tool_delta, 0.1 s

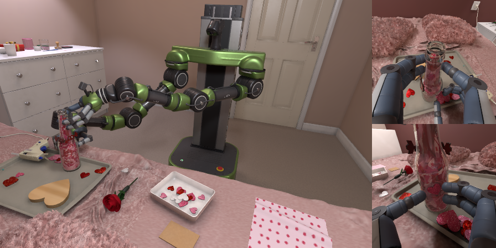R -407 430 665, 30 9 -95, -95 1 -30, 25, tips 0 -21 129, 12 21 130, -12 21 130. L -393 312 640, -51 37 -77, -83 0 55, 26, tips 0 22 145, 12 -21 146, -12 -23 147. Camera 1099, 2 42 91, 100 -5 0

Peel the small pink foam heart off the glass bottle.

R500500504500500500502t500499501i500501500m500501500 L500500500500500500485t500487496i500509497m500511497
